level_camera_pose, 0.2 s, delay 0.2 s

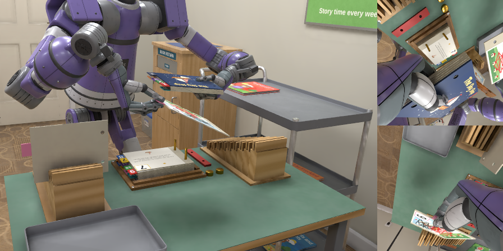R -65 252 949, 95 24 22, -23 97 -5, 0, tips 15 40 125, 19 52 126, 4 54 124, -12 46 120. L 44 269 1271, -82 -28 -50, 24 -96 15, 12, tips 16 -35 124, 21 -62 125, 4 -62 125, -12 -60 122. Base. Camera 538, 1 31 95, 100 -4 0
R484563487595524522477597495000t500500500i500500500m500500500r500500500 L511567568418472450524404515012t500500500i500500500m500500500r500500500 B500500500

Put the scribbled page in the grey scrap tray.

R484563487595523522477597495000t504522491i500487495m501494497 L511567568418471450525404515000t499473488i499516494m500507498r500506498 B499486505
